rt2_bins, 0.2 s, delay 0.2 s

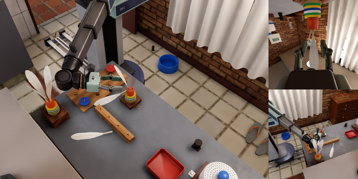R 571 -472 134, 65 75 -15, -76 65 1, 44. Base. Camera 1089 -887 915, -45 44 -78, 70 72 1

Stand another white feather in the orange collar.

0 117 134 120 108 143 138 160 128 128 128
